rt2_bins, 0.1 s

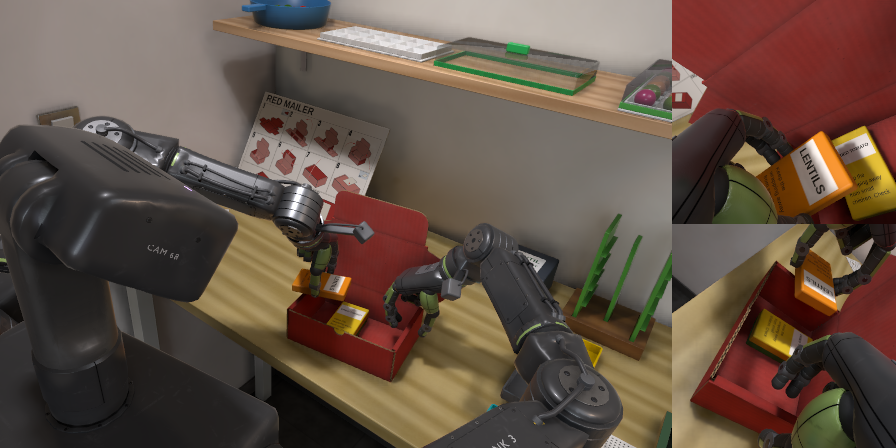R 568 -106 86, 0 0 -100, 7 100 0, 36, tips 15 21 125, 24 72 125, 6 73 125, -10 40 66, -22 39 60. L 550 69 125, 0 1 -100, -97 -23 0, 53, tips 16 -14 125, 24 -82 125, 7 -82 126, -11 -43 56, -22 -42 51. Base. Camera -166 -315 715, 77 39 -50, 48 -88 6

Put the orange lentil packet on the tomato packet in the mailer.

0 128 128 128 128 128 128 158 128 128 128 128 128 128 128 128 128 128 128 128 128 128 128 131 119 121 127 127 118 152 128 128 128 128 128 128 128 128 128 128 128 128 128 128 128 128 128 128
